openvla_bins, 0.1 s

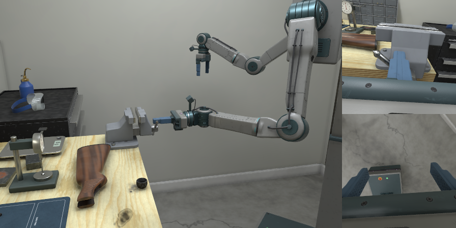R 202 -263 1937, 0 96 30, 54 -25 80, 110. L -63 28 1262, -98 7 -19, -21 -30 93, 0. Camera 490, 0 -95 -30

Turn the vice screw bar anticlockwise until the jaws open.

128 128 127 128 128 128 255 128 145 134 128 128 128 1
